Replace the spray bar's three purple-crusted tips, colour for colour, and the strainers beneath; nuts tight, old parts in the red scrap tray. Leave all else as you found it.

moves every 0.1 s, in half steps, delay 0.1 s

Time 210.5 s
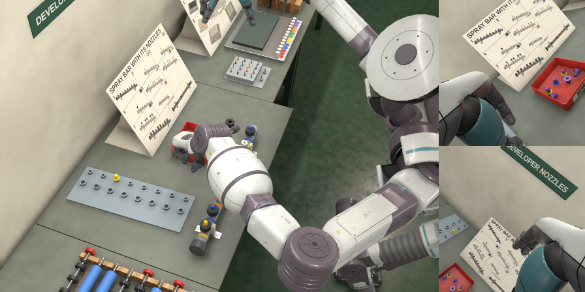C547 R517727592500600500400500509119t521486652i530630654m506630655e589738671 L486816521501600500576499435004t522460652i524425653m508446591e560753404

L390502510499482503500t501489497i502510497m500500497e460504556
L390502510499482503500t500503501i500497501m500500501e461500558
L390502510499484503500i499493502e461500562
L390500510499484503500
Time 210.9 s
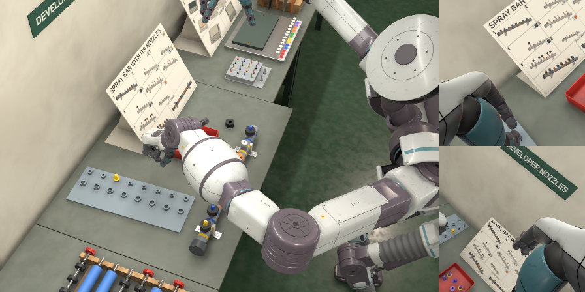C547 R517727591500600500400500509119t521486652i530630654m506630655e589738671 L463816523502600500584499445001t522457652i525426653m509446591e551753418

L393502511499482503500
L395516510500482504500e464514570
L401534508500482504500e465520572
L423560506499482503500e472528560
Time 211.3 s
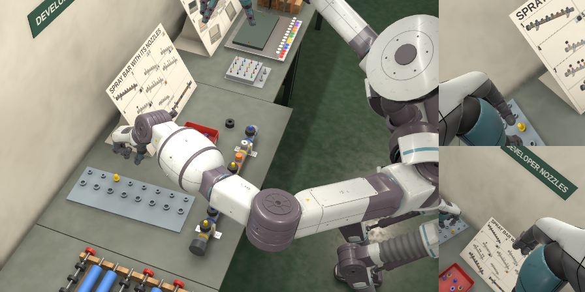C547 R517727592500600500400500509119t521486652i530630654m506630655e589738671 L441818526501600501590499456009t522463653i524421655m509446593e543756433

L448578504498484504500
L468576501498488504500
L481560500499492503500
L493534500
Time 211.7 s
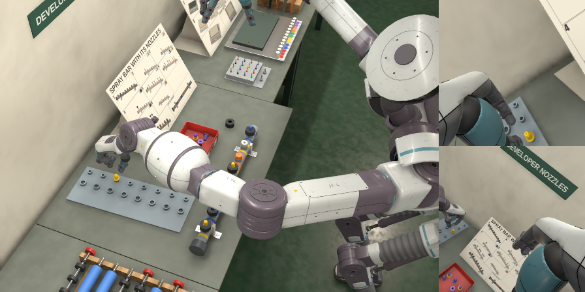C547 R517727592500600500400500509119t521486652i530630654m506630655e589738671 L430832527501600500594499465009t522463653i524421655m509446593e539763441

hold
hold
L504522510
L503542517e496514512
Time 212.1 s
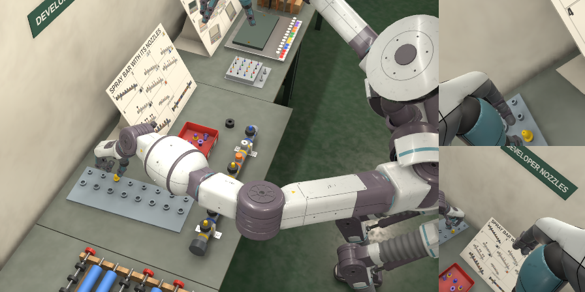C547 R517727592500600500400500509119t521486652i530630654m506630655e589738671 L430835527500600500594500466009t522463653i524421655m509446593e539765441

L501546513e496514512
L499530503
L502516499
L500504500501500502500
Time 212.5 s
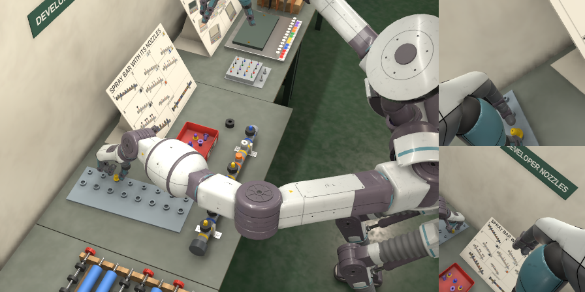C547 R517727592500600500400500509119t521486652i530630654m506630655e589738671 L430843529500600500594499466009t522463653i524421655m509446593e539767443

L500498500
Lt500497500
Lt500494500i500504500
hold
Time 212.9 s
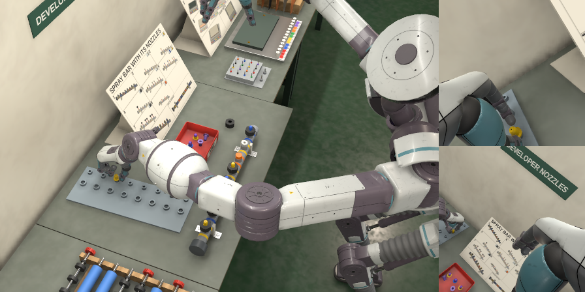C547 R517727592500600500400500509119t521486652i530630654m506630655e589738671 L430843529500600500594500466008t522462653i524421655m509446593e539767443

Lt499495500i500504500
Lt500495500i501504500
Lt500495500i501504500
Lt500499500i500501500
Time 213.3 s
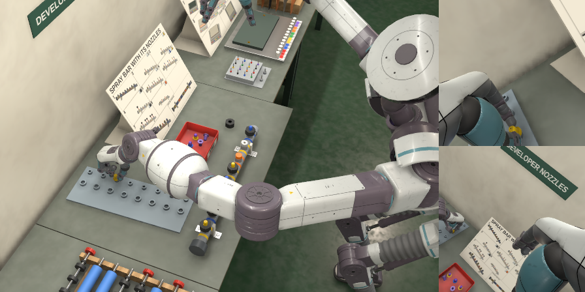C547 R517727592500600500400500509119t521486652i530630654m506630655e589738671 L430843529500600500594500466000t521456654i524426655m509446593e539767443

Lt500496498i500503499m500500498
Lt501494497i501505498m500501496
Lt501493498i501506498
Lm500500496
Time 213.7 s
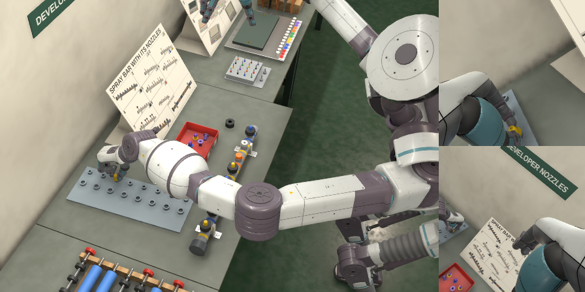C547 R517727592500600500400500509119t521486652i530630654m506630655e589738671 L430843529500600500594500466000t521455653i524426655m509446590e539767443

Lm500500496
Lm500500496
Lm500500496
L500490500
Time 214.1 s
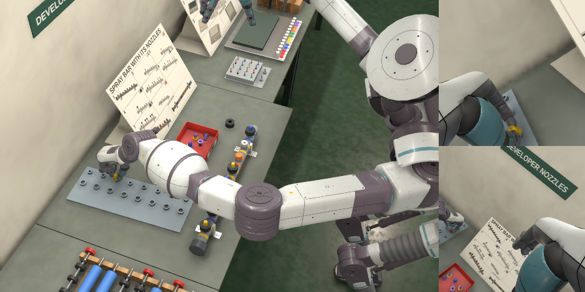C547 R517727592500600500400500509119t521486652i530630654m506630655e589738671 L430843529500600500594500466000t521455653i524426655m509446585e539767443

L500480500m500499497
L500468500
L500456500
L500432500e503464498
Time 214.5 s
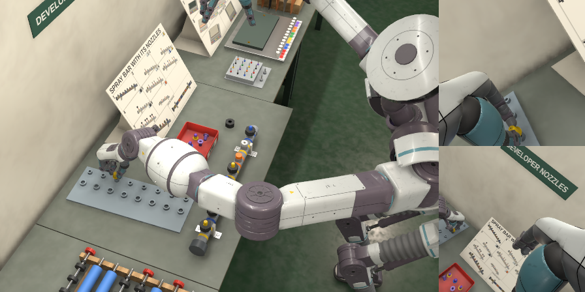C547 R517727592500600500400500509119t521486652i530630654m506630655e589738671 L430838529500600500594500466000t521455653i524426655m509445582e539765442

L507414503e505452497
L529408508e513446483
L557420516
L583450523
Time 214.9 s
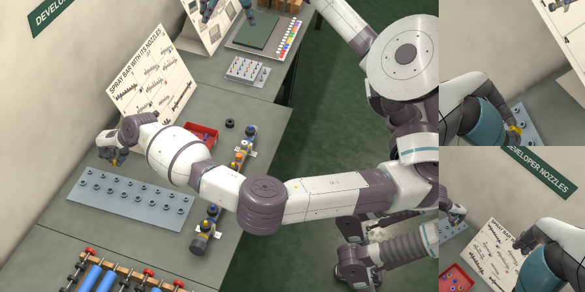C547 R517727592500600500400500509119t521486652i530630654m506630655e589738671 L434821530499600500594501466000t521455653i524426655m509445582e541754438

L601482529e521470458
L609500530e520476464
L610504532e519478467
L611504534e516482473
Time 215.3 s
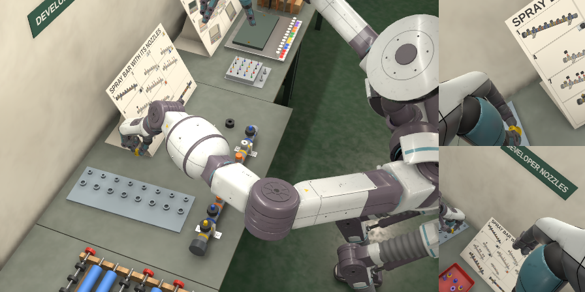C547 R517727591500600500400500509119t521486652i530630654m506630655e589738671 L456816536499600500594501466000t521455653i524426655m509445582e546749430

L611504534e513484480
L612504531e511486484
L612504531e508488490
L611504534e505486497
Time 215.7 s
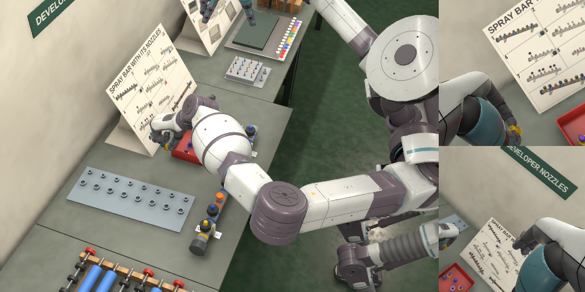C547 R517727592500600500400500509119t521486652i530630654m506630655e589738671 L479816542498600500594502466000t521455653i524426655m509445582e549746425

L611506534e502486503
L610502532e502484506
L613504533e499484513
L611506534e495486515
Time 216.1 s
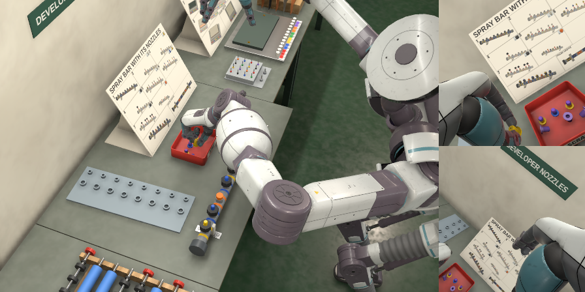C547 R517727592500600500400500509119t521486652i530630654m506630655e589738671 L503817548499600500594501466000t521455653i524426655m509445582e549742426

L611504534e492486521
L607504531e490484530
L601504529e489484535
L584502525e490486532
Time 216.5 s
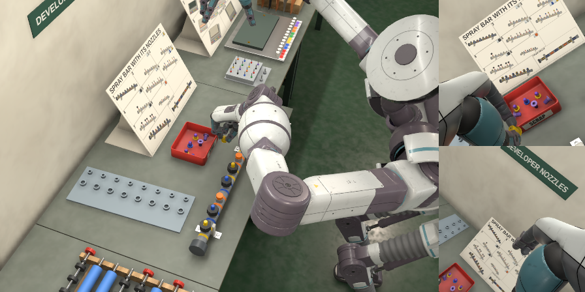C547 R517727592500600500400500509119t521486652i530630654m506630655e589738671 L526817555499600500594501466000t521455653i524426655m509445582e547739432

L564502519e491490531
L535502511
hold
hold
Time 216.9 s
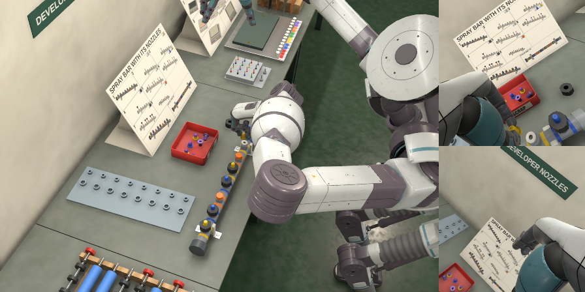C547 R517727592500600500400500509119t521486652i530630654m506630655e589738671 L537817558499600500594501466000t521455653i524426655m509445582e546738436

hold
L504512507500500504500
L509524514501500509500
L509532514501500509500
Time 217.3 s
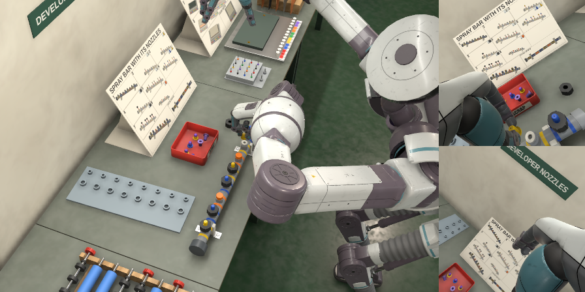C547 R517727591500600500400500509119t521486652i530630654m506630655e589738671 L538819559497600500594503466000t521455653i524426655m509445582e545739438

L505530508499500506500
L503526505e491510513
L501518502e496502505
L500512500
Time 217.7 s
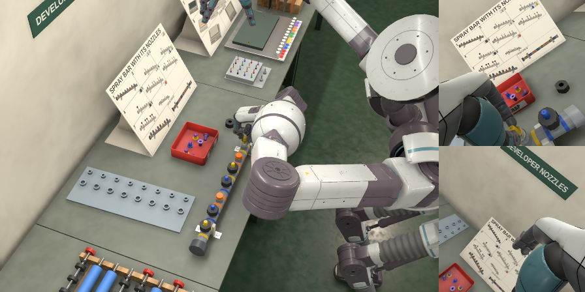C547 R517727592500600500400500509119t521486652i530630654m506630655e589738671 L538825560494600500594506466000t521455653i524426655m509445582e543742441

L500510500t501495499i500504499m500500499
Lt500498500i500501500
L500504500t500501500i500499500m500500501
Lm500500501
